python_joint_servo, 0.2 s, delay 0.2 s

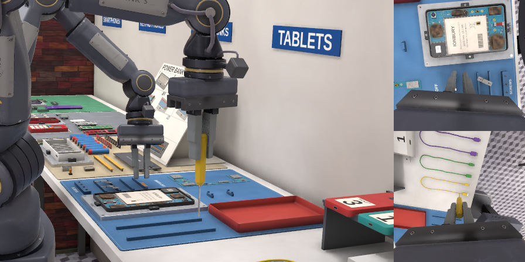R joints 41 -2 22 94 -18 82 -123, 348 -401 1075, 0 0 -100, -96 -27 0, 15. L joints -15 29 -16 105 6 50 78, 436 144 896, -5 -30 -95, -98 17 0, 14. Torso joints 470. Base. Camera -86 -1355 1301, 40 90 -18, 92 -40 4
right.servo_j([0.708, -0.039, 0.381, 1.635, -0.321, 1.430, -2.144])
right.gripper.move(0.015)
left.servo_j([-0.268, 0.499, -0.273, 1.836, 0.112, 0.874, 1.354])
left.gripper.move(0.014)
torso.move(0.470)
base.move(0.000, 0.000, 0.000)

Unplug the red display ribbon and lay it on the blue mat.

right.gripper.move(0.000)
left.servo_j([-0.333, 0.514, -0.165, 1.880, 0.006, 0.937, 1.124])
